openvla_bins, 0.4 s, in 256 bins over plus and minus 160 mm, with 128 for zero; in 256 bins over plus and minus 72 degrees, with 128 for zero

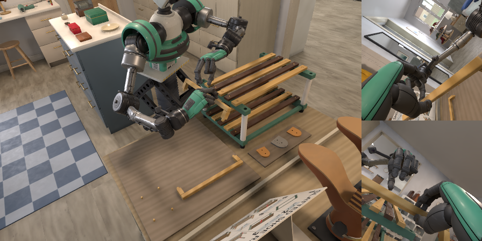R 121 -79 920, 80 -3 60, 27 -87 -41, 10, tips 15 35 124, 24 60 125, 7 60 124, -10 43 56, -22 42 51. L 95 -156 970, -14 99 10, 78 5 63, 35, tips 15 -22 125, 24 -72 126, 7 -72 125, -10 -40 66, -22 -39 60. Base. Camera 839, -11 -76 -65

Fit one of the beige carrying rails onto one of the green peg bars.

128 128 128 128 128 128 0 128 128 128 128 128 128 128 128 128 128 128 128 128 128 128 128 134 130 127 130 128 93 128 128 128 128 128 128 128 128 128 128 128 128 128 128 128 128 128 128
